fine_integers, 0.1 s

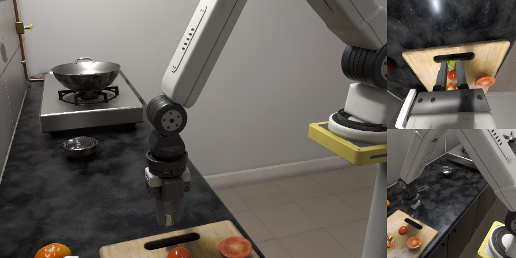R 523 11 62, 1 -1 -100, -100 -3 -1, 17. Camera 666 587 445, -30 -89 -35, -95 32 0
52263,1069,6193,22535,-21867,156,1691

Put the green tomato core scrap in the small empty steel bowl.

53593,-3472,7740,23040,-21288,712,1472
